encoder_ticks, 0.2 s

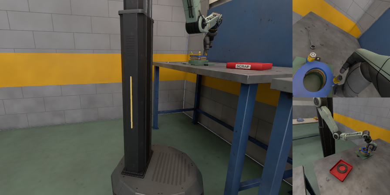R joints -64 27 85 19 -79 -30, 289 612 973, 0 0 -100, -10 99 0, 25, tips 19 25 149, 20 86 150, 8 52 90, -13 48 80. Torso joints 746. Base. Camera 151 -890 942, -24 94 -26, 97 25 1
1321,2351,3010,2265,1147,1703,25,19,25,149,20,86,150,8,52,90,-13,48,80,746,0,0,2048

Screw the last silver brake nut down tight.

1324,2354,3005,2276,1143,1684,19,19,30,149,20,82,150,8,52,90,-13,48,79,746,0,0,2048
